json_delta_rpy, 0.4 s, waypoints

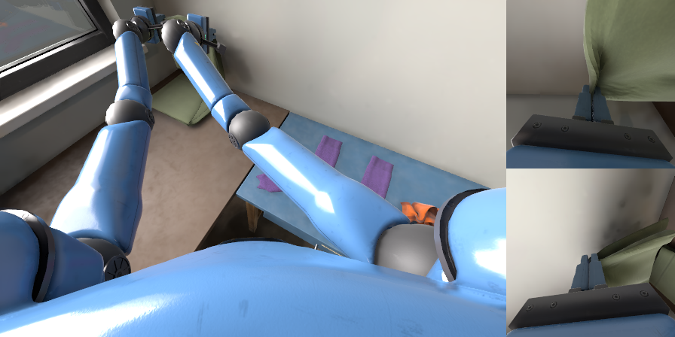R 826 118 273, 92 -25 -32, -28 17 -94, 5. L 954 325 272, 97 -16 -16, -14 9 -99, 8. Base. Camera 97 -2 557, 50 -2 -87, -4 -100 0

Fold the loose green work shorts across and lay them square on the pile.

{"right": {"position": {"x": -4.8, "y": 1.8, "z": -23.0}, "rotation": {"roll": 0.5, "pitch": 0.0, "yaw": 0.0}, "grip": 0.00}, "left": {"position": {"x": -2.7, "y": 2.6, "z": -22.1}, "rotation": {"roll": 0.7, "pitch": 1.0, "yaw": 0.1}, "grip": 0.06}, "base": {"forward": 0.0, "left": -0.1, "turn_left": 0.0}}
